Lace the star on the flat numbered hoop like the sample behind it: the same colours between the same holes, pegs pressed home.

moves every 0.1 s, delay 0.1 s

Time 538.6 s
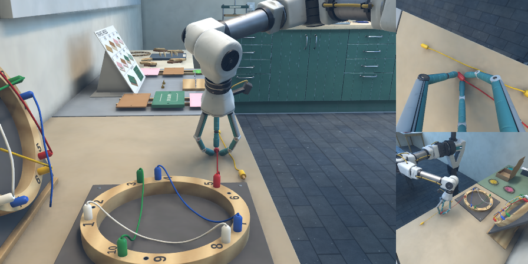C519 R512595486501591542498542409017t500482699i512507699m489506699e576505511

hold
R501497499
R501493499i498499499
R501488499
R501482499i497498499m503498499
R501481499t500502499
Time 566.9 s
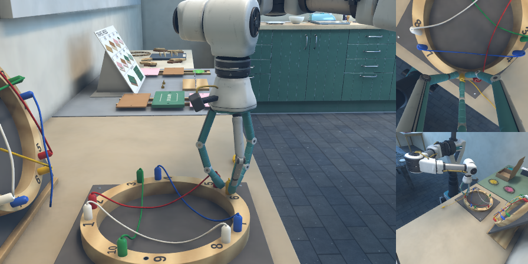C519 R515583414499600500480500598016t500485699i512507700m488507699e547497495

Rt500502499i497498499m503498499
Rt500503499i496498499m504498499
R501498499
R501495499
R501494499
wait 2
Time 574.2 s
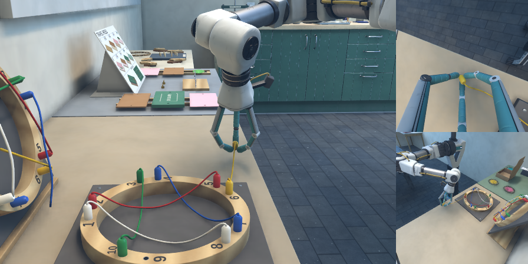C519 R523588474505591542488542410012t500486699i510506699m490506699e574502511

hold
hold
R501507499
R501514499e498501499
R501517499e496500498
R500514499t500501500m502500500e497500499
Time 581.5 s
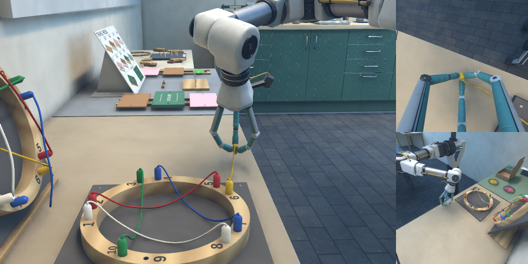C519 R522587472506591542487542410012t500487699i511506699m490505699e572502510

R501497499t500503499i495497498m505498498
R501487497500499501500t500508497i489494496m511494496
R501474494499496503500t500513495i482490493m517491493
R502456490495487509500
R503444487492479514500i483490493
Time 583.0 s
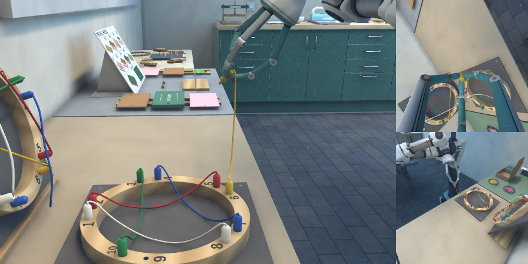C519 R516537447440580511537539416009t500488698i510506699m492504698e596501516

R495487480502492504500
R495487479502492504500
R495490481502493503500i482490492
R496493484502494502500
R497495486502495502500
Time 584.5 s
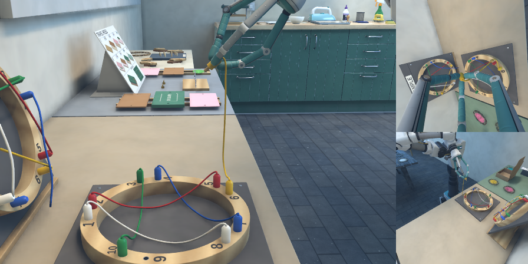C519 R509528426431572502553552433009t500488698i510506698m492504698e587473508

R474501431514479496500t500510497m517492493e431463452
R473507430514478492500e435469445
R472511433514478488500e442474442
R472518437514478485500
R471525441514478483500
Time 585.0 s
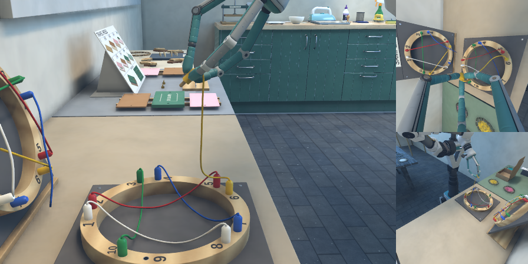C519 R498530398438578498574557463009t500488698i510506698m492504698e558454485

R471532446513478480500
R472538451512478478500
R474544458510477475500
R476550465509477474500
R480553472507477473500
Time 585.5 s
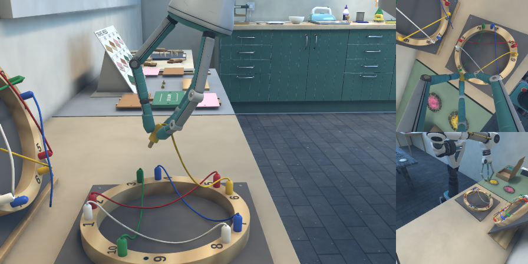C519 R486547375468595500595532502009t500488698i510506698m492504698e533459459

R484553479505478474500e464549461
R489549485503481478500
R494541490502486484500
R499531493501491490500
R502521495
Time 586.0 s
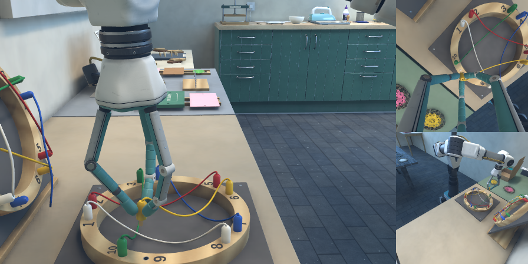C519 R482570366505600503594494533009t500488698i510506698m492504698e517479442

R503513497t500513496i483490493m517491493
R503507498
hold
hold
hold
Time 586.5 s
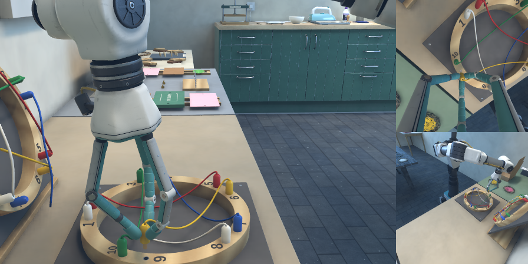C519 R482577365509599504592490537009t500489698i510506699m492504698e515484439

hold
hold
hold
hold
hold
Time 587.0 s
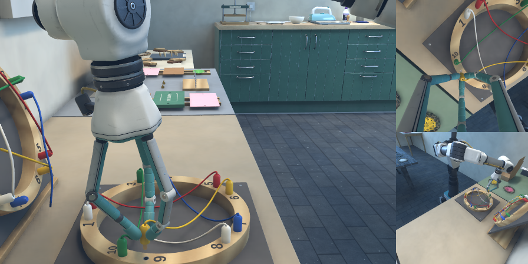C519 R482577365509600504592490537009t500489698i510506699m492504698e515484439

hold
hold
R501502499501500499500
R500505499501500498500
R500507499501500497500
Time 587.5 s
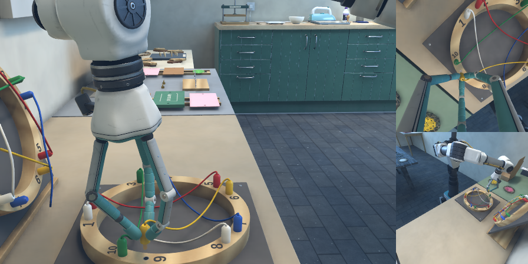C519 R482577365509599504592490537009t500489698i510506699m492504698e515484439

R500507499501500498500
R500506499
R501504499
R501504499
R501505500
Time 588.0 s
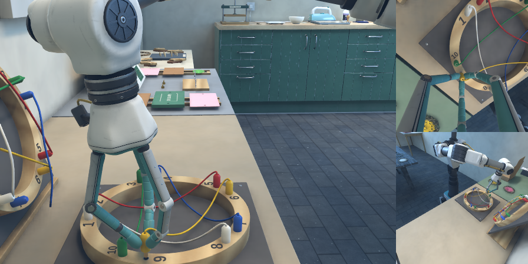C519 R482580365512599505592487537009t500489698i510506699m492504698e514486437

R501506500
R501506500
R501505500
hold
hold
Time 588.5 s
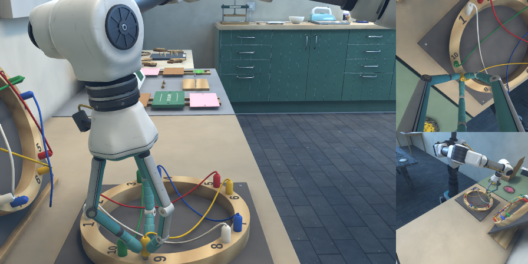C519 R482582365512599505592487537008t500489698i510506698m492504698e514487437

hold
R501500500t500509497i487492495m513493495
R501498500t500503499i496497498m504498498
R501494500499500503500t500499500i501500500m499500500
R502489500497500507500t500499500i501501500m499501500
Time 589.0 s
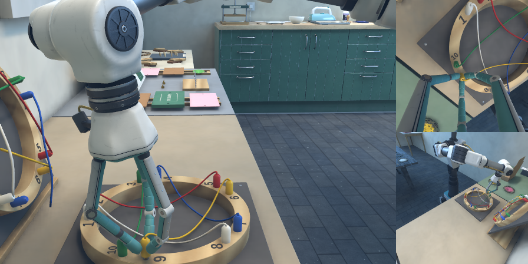C519 R482582365512599505592487537009t500489698i510506699m491504698e514487437

R503485501496500509500
R504484501496500510500
R503490500m498501500
R502495499499500503500t500499501i501500501
Rt500498501m497502501
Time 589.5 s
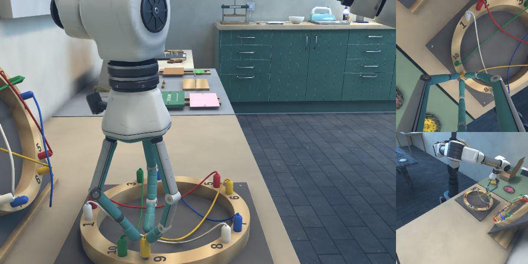C519 R482577365500600500593499537012t500487698i511507699m490505698e517482444

Rt500500501i499499500m501500501
Rt500504501i496497500m503499501
Rt500504500i496497500m504498500
Rt500505500i496498500m504498500
Rt500506500i495498500m504497500
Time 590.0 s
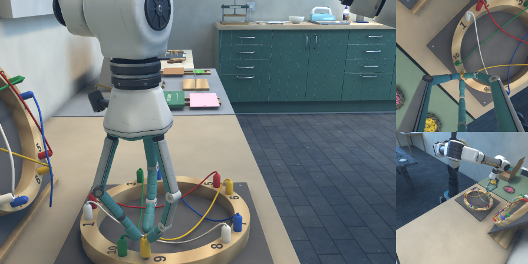C519 R482577365500600500593500537009t500489700i509505700m491505699e517482444

Ri496498500m504498500
Rt500505500i496497500m504498500
Rt500506500i495497500m505497500
Rt500507499i495496499
Ri494496499m506496499
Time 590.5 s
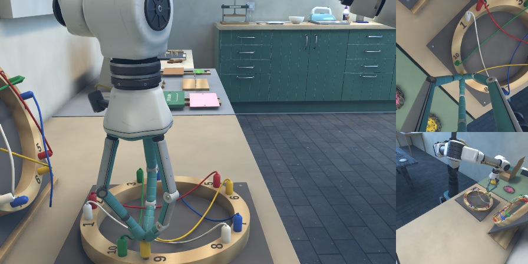C519 R482577365500600500593500537000t500495701i505504701m494504700e517482444

Ri494496497m506496497
Rt500510496i490493495m510493495
Ri490493495m510493495
R501502499
R501505500
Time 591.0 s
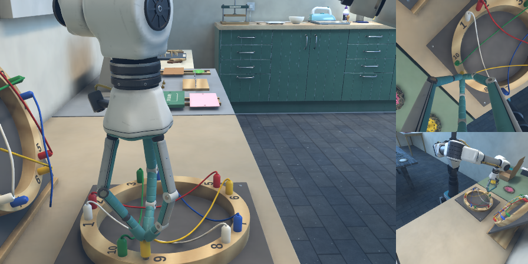C519 R482577365500600500593500537000t500496701i504504701m495504701e517482444

R501509500
R501512501
R501514501
R501515501
hold
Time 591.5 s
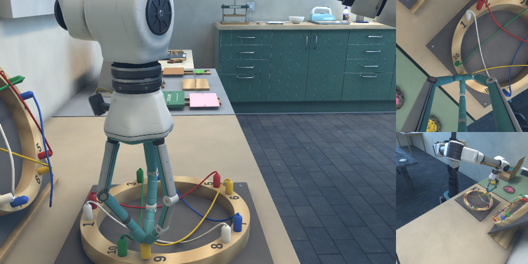C519 R482579365500600500593500537000t500497700i504505700m496504701e517483444

hold
hold
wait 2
R501504501
R501499500t500508498i491492497m509493496
R501498500t500503498i495495497m504496497
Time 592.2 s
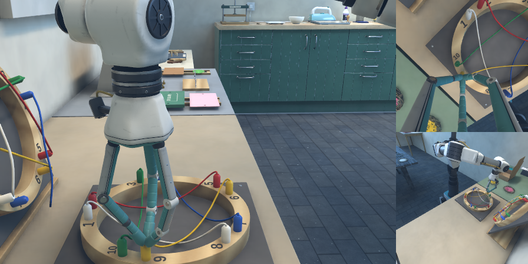C519 R482579365500600500593501537000t500497700i504505700m496504701e517484444

Rt500494499i503500499m497500498
Rt500488499i509503499m491503499
Rt500489500i509504500m491504500
hold
Rm498501500
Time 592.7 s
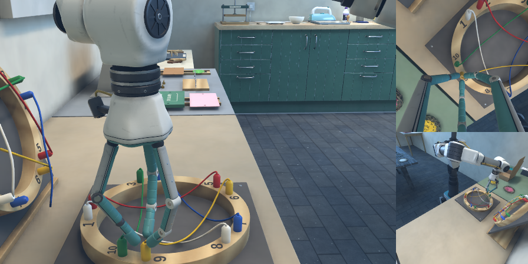C519 R482579365500600500593500537015t500486699i512507699m488507699e517483444

hold
R501500499
R501505499
R501510499
R501511499
R501509499e499504499
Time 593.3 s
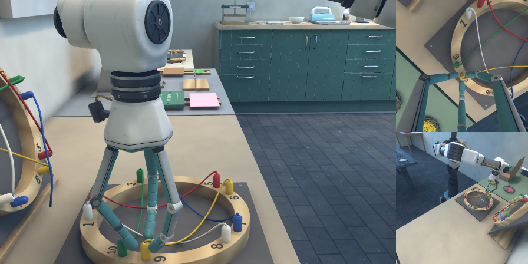C519 R482581365500600500593500537019t500484699i514508700m486508699e516484444

hold
hold
hold
Rt500503500i497498500m502499500
Rt500502499i497498499m503499499
Rt500503499i496497499m504498499
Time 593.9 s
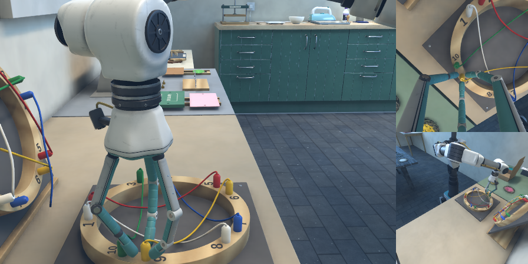C519 R482583365500600500593500537016t500485699i512507700m487507699e516485443

Rt500499500i500499500m500501500
Rt500502500i497498499m503498499
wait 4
R501497499
R501495499
R501495499
R501496499
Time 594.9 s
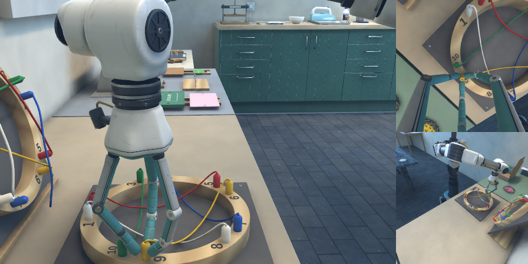C519 R482583365500600500593500537012t500487699i511506699m489506699e516484443

hold
hold
hold
R501488499i499499500m501499500
R502475499499500502500t500499500i500499500m500500501
R503457500495500510500i501501500m499501500
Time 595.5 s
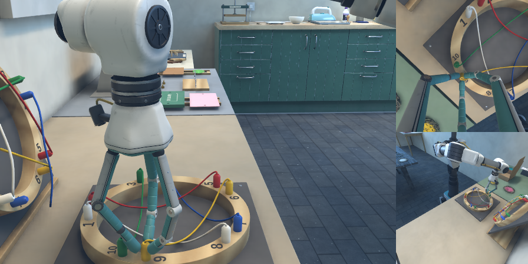C519 R482581365500600500593500537012t500487699i510506699m490506699e516484443

R506446502492500520500t500493500i507504500m494504500
R508442503488500529500t500488500i511507500m489506500
R509444502486500534500t500484501i515509501m485508501e536460546
R508449502485500534500e536467542
R508454501486500532500e532474533
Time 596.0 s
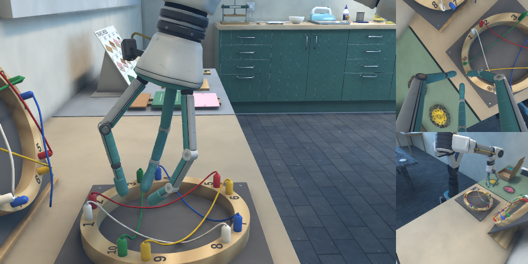C519 R482557365463592485585540534042t500472699i524513699m477513700e530465461

R507463500488499526500e525484526
R505471499491499520500m499501500
R503479499494500513500
R501485499497500507500
R501491499499500503500
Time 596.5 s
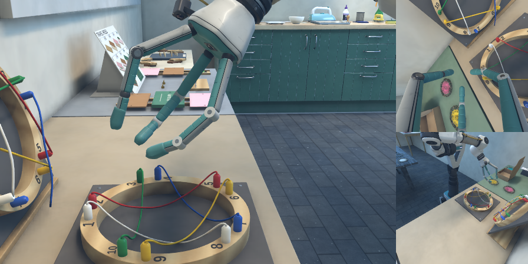C519 R482542365436572472567570526049t500469700i527515700m473516700e537460468

R501495499
hold
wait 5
R501500499
hold
hold
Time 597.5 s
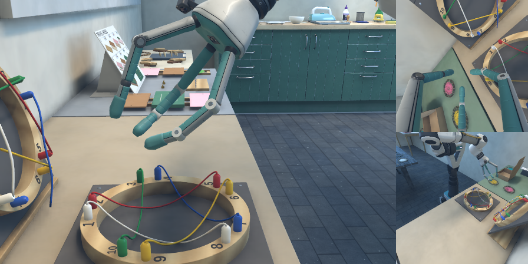C519 R482539365434570471565572525050t500469700i527515700m473516700e538460469

hold
hold
hold
hold
hold
